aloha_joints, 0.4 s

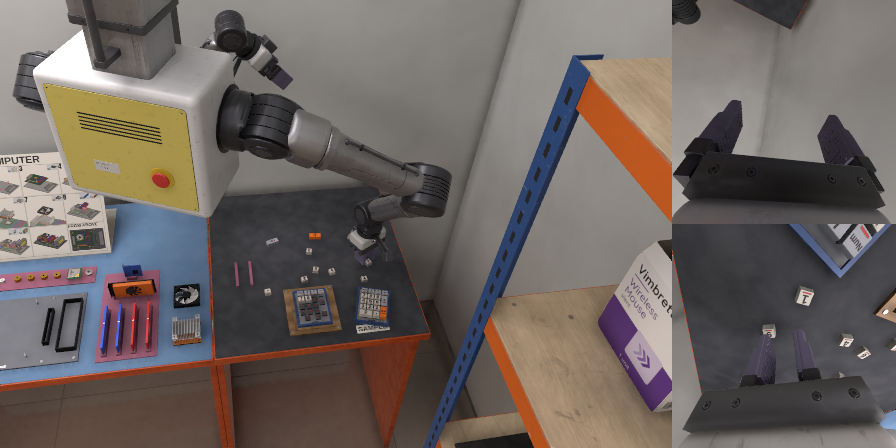R joints 33 62 -89 90 55 -42 -11, 319 -424 52, 0 1 -100, -81 59 1, 25. L joints 45 -4 -45 115 30 -102 17, 456 -118 517, 42 -53 -74, 78 62 -1, 94. Torso joints 590. Base. Camera -838 -524 1298, 71 12 -70, 23 -97 7
[0.788, -0.078, -0.785, 2.006, 0.527, -1.780, 0.302, 1.00, 0.570, 1.078, -1.554, 1.566, 0.961, -0.741, -0.185, 0.27, 0.590, 0.000, 0.000, 0.000]

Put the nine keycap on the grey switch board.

[0.787, -0.078, -0.785, 2.006, 0.527, -1.780, 0.302, 1.00, 0.570, 1.032, -1.529, 1.447, 1.027, -0.723, -0.172, 0.27, 0.590, 0.000, 0.000, 0.000]
